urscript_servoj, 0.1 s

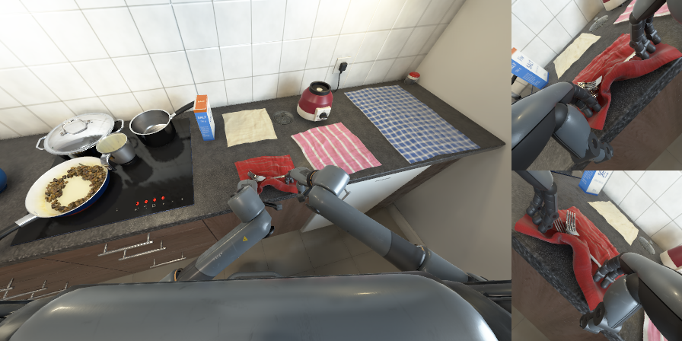R joints -2 48 -36 127 18 -60 32, 451 -167 918, -2 -1 -100, 93 37 -3, 58, tips 17 10 124, 27 85 125, 6 84 125, -16 84 121. L joints -2 12 -55 115 -24 -84 56, 409 4 918, -2 0 -100, -100 -3 2, 58, tips 17 -10 123, 27 -84 125, 6 -85 124, -16 -84 121. Torso joints 777. Base. Head -2 55. Camera 122 -2 1521, 57 -2 -82, -3 -100 0
servoj([-0.0394, 0.8357, -0.6303, 2.2079, 0.3078, -1.0465, 0.5517]) # right
rq_move(100) # right
set_thumb([0.017, 0.010, 0.124]) # right
set_index([0.027, 0.085, 0.125]) # right
set_middle([0.006, 0.084, 0.125]) # right
set_ring([-0.016, 0.084, 0.121]) # right
servoj([-0.0310, 0.2180, -0.9550, 2.0060, -0.4210, -1.4575, 0.9755]) # left
rq_move(100) # left
set_thumb([0.017, -0.010, 0.123]) # left
set_index([0.027, -0.084, 0.125]) # left
set_middle([0.006, -0.085, 0.124]) # left
set_ring([-0.016, -0.084, 0.121]) # left
set_torso([0.777])
set_base([0.000, 0.000, 0.0000])
set_head([-0.0334, 0.9612])

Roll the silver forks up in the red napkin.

servoj([-0.0672, 0.8464, -0.6272, 2.2283, 0.2970, -1.0422, 0.5551]) # right
rq_move(101) # right
set_thumb([0.017, 0.009, 0.124]) # right
set_index([0.027, 0.083, 0.125]) # right
servoj([-0.0495, 0.2228, -0.9731, 2.0149, -0.4403, -1.4567, 0.9867]) # left
rq_move(102) # left
set_thumb([0.017, -0.009, 0.123]) # left
set_index([0.027, -0.083, 0.125]) # left
set_middle([0.006, -0.084, 0.124]) # left
set_base([0.000, 0.000, -0.0002])
